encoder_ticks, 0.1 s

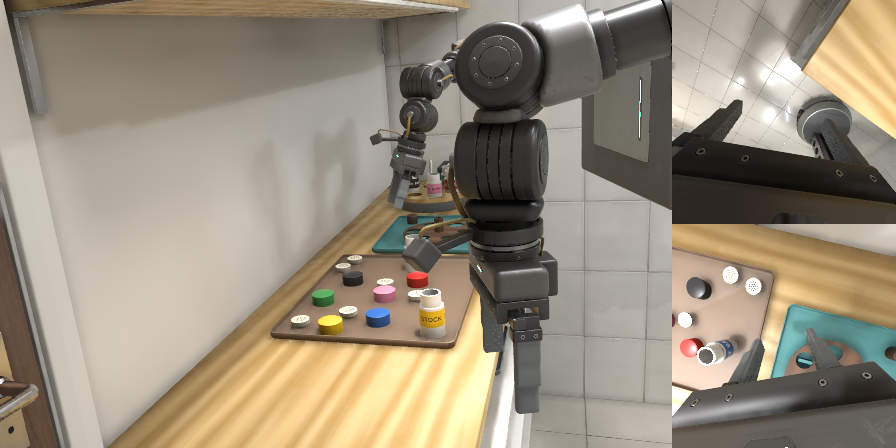R joints 106 65 -111 121 -68 -13 137, 496 -399 130, 34 4 -94, 12 -99 1, 58. L joints 131 59 -142 93 -74 19 117, 480 540 182, 0 0 -100, 0 -100 0, 110. Torso joints 760. Base. Camera 629 1113 504, 1 -96 -27, -99 2 -10
3254,2782,785,3425,1279,1902,3610,58,3537,2717,432,3101,1211,2265,3382,110,760,0,0,2048

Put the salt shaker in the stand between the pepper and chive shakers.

3230,2710,804,3481,1279,1881,3674,58,3536,2717,432,3101,1211,2265,3382,110,760,0,0,2048
